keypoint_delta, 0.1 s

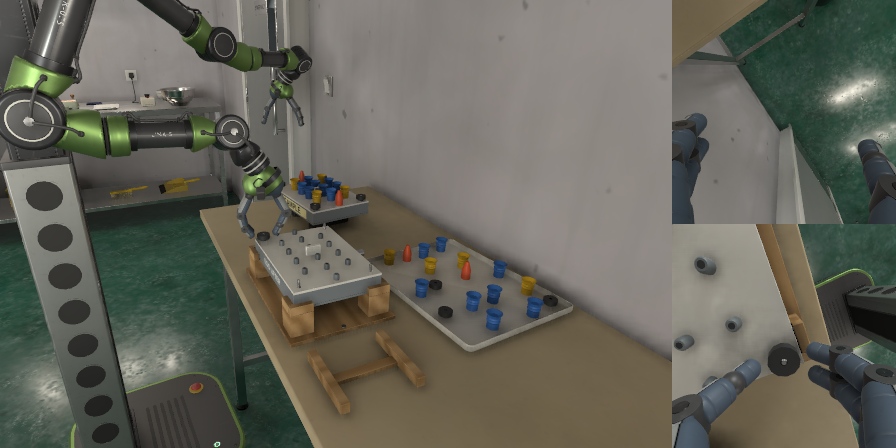R -167 412 952, -5 100 -1, -98 -5 -18, 40, tips 0 -29 146, 12 28 147, -12 28 147. L -203 294 1728, -1 100 0, -98 -1 18, 126, tips 0 75 145, 12 -74 147, -12 -74 147. Base. Camera 535, 0 38 92, 100 -1 0

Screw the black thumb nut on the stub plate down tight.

R500507500496499499504499501t500500500i500500500m500500500 L500500500 B500500500
